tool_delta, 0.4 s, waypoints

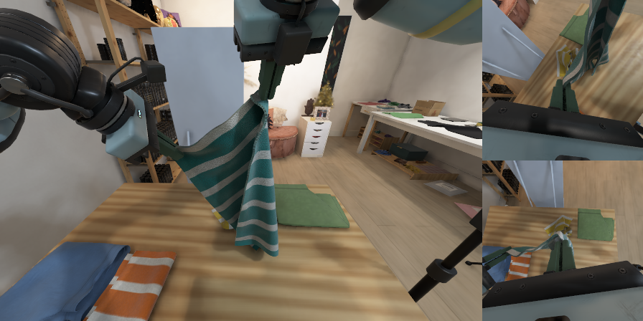R 46 28 309, -4 80 59, 97 -11 21, 2. L -137 146 305, 36 75 56, 37 44 -82, 3. Base. Head 0 29. Camera 815, 0 48 88, 100 0 0

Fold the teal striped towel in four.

R503505505499499466498 L503479487502491510497 B500500500
